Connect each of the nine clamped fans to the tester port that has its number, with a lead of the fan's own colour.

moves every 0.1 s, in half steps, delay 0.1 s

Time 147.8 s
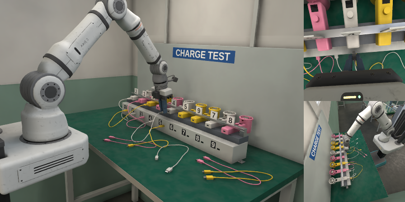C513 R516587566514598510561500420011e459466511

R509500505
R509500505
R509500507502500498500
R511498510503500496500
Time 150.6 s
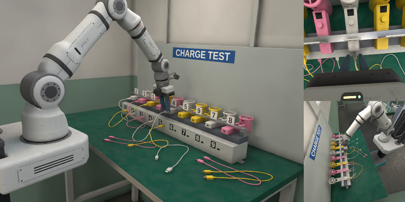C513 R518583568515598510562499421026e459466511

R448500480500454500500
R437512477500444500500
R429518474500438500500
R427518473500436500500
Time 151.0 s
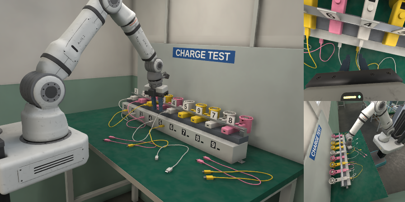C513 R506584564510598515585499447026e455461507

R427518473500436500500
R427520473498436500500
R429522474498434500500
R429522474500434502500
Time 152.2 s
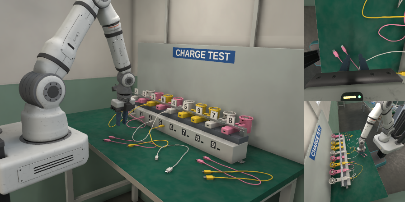C513 R461598547487598512567500574026e445456507

R450526483500448500500
R467526489500458500500
R483522493498470500500
R494518497500482500500
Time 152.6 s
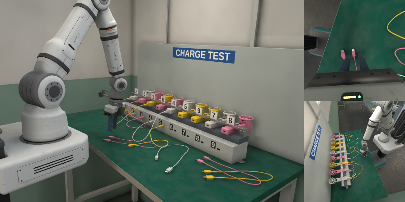C513 R453603544484598507540500591026e443458512

R500510500500492500500
hold
hold
hold
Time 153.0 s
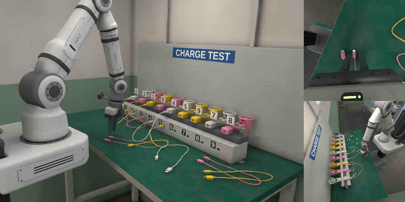C513 R452605544484599505532500595026e444460514

R502510500
R502522498
R504530499
R504534501
R502530500
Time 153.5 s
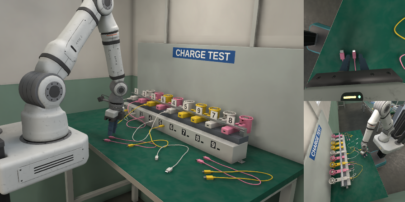C513 R452609544484599505532500595026e446463516

R500522500
R500510498
hold
hold
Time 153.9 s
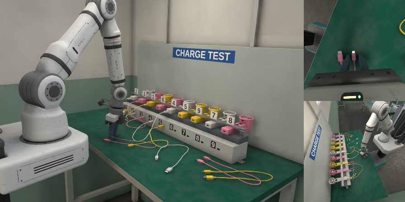C513 R453613544484599506532500595026e448466519

R500504500500500500474
hold
hold
hold
hold
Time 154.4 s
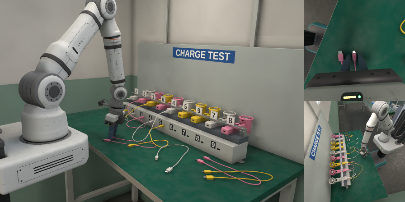C513 R452613543484599505533501595019e448466519

hold
hold
hold
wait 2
R501492504502506500500
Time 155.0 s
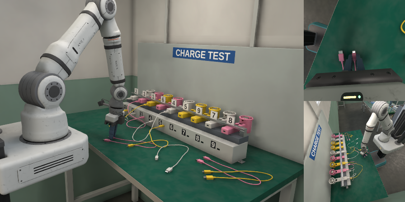C513 R453613543484599505532501595011e448466519

R501478506502512500500
R503460505500522500500
R509450505500532500500
R522452517500544500500
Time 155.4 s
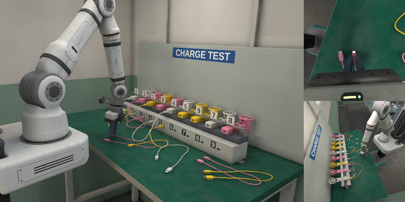C513 R453609544484599507540500591011e446463516

R536458529500554500500
R545462537500560500500
R549464539500562500500
R551468540500564500500
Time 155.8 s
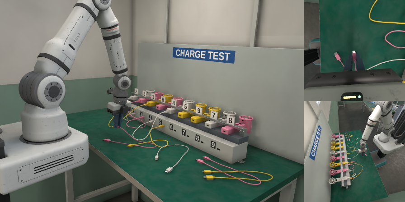C513 R460600550488599512571500571011e444458510

R551472542500564500500
R553476542500564500500
R554480544500564500500
R554482544500564500500
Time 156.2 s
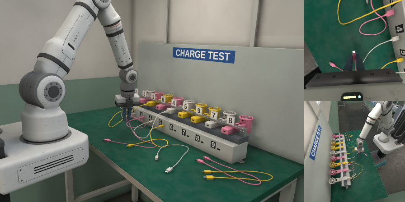C513 R470594558495599516595500532011e445457509

R554484544500564500500
R554484544500564500500
R554484544500564502500
R554484544500564502500
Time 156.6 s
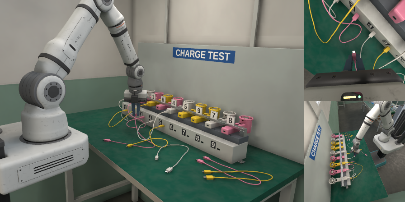C513 R482591567502599516599500487011e447460511

R555484542500564500500
R553484542500562500500
R549484541500558500500
R544490535500550500500
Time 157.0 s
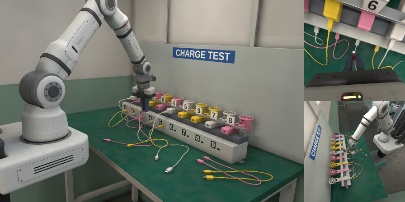C513 R492588575508599513586500449011e450464515

R536496529500540500500
R527500520500528500500
R518502515500518500500
R509502507
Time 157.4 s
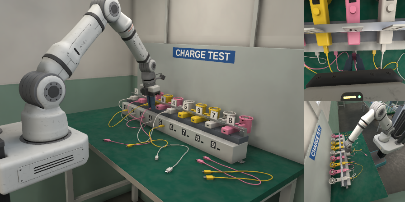C513 R501586583512599509564500423011e452468519

hold
hold
hold
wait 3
R504498503500500498500
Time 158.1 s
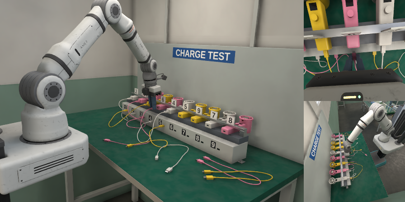C513 R502587584512599509561500421011e453470520

R507498505503500496500
R509500505
R509500505
R509500505
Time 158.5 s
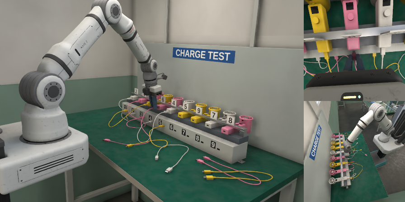C513 R504587585514599510561500421011e453470520

R509500507
R511498508503502496500
R514498512
R518498515503500496500
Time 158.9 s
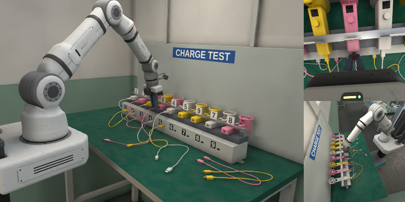C513 R505587586514599510560499420011e454471521

R520498515
R518498513505500495500
hold
hold
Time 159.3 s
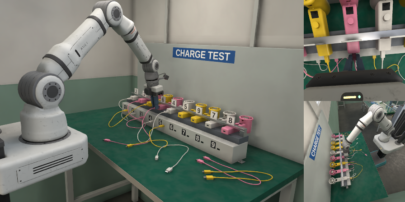C513 R506587586514599509560499420011e455472522

R511498510503500496500
R505498505502500498500
R502498502
R500498500500500500500
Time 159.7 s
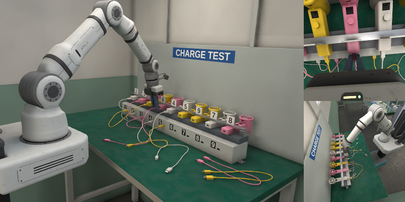C513 R506587586514599509560499420011e455472521

R498498500
hold
hold
R498498500500500500515
hold
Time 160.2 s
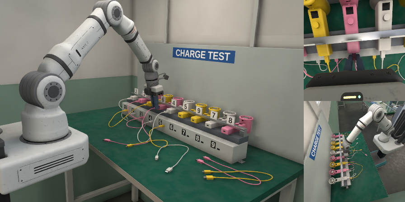C513 R506587586514599509560499420011e454471521

hold
hold
hold
hold
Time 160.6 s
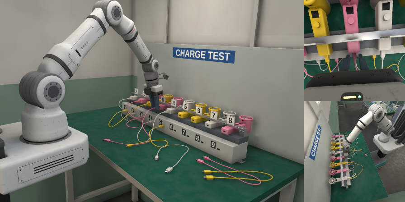C513 R505587586514599509560499420026e454471521

R498492498500500500504
R497478495
R488472488502492500500
R477478478500480500500
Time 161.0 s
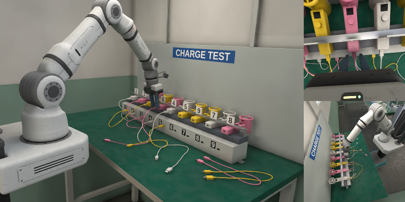C513 R505584586514599509561499420030e454470520

R464490467500466500500
R452506457500452500500
R445518450500442500500
R441522445500438500500
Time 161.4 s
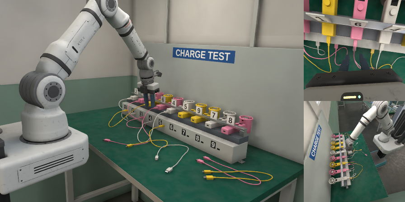C513 R498583579511599513577500436030e450464515

R440522443500438500500
R438522443500436500500
R440522443500436500500
R440524443498436500500
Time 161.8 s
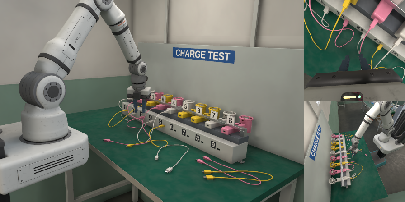C513 R484588566503598517598500481030e447458510

R440524443498436500500
R437524445500436500500
R439524445500436500500
R440524443500436500500
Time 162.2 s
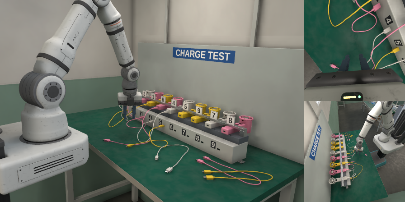C513 R473592556497599517598500521030e445456506

R439524445500434500500
R439524445500434500500
R441524445500438500500
R443522447498440500500
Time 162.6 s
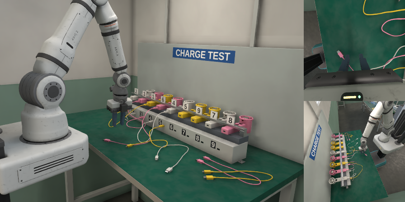C513 R458598543489598513574500567030e443454506

R452522455498446500500
R464524469500456500500
R479524481500466502500
R491522493500476500500
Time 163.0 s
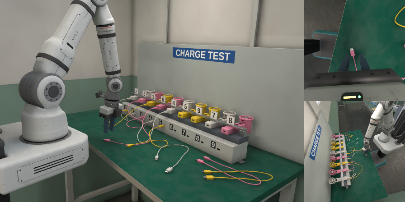C513 R449603535485599508546500589030e443455507

R498516498500486500500
hold
hold
hold
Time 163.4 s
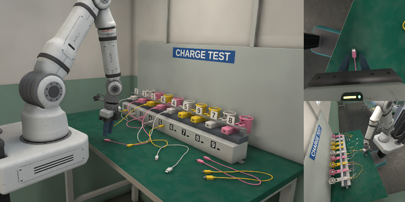C513 R449605534484598507538500592030e444458510

R500510500
R502522498500498500500
R502530498500496500500
R502532498500496500500
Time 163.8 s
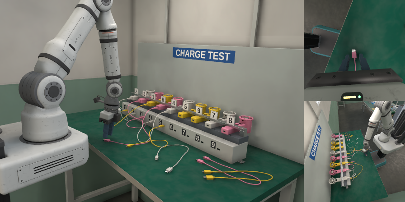C513 R449608534484598507538500593030e446459512

R500530500
R500522500
R500510500
R500504498
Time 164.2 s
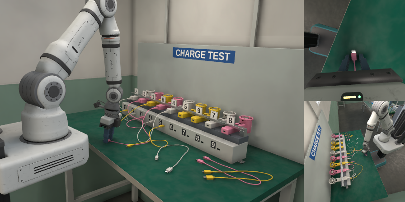C513 R449613534484598506536500593030e449464516

R500504500500500500470
hold
hold
hold
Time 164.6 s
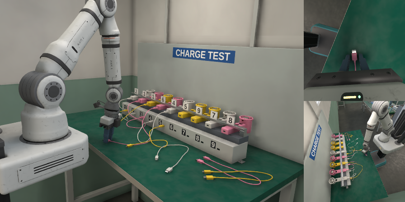C513 R449613533484598506536500593023e449464516

hold
hold
hold
hold
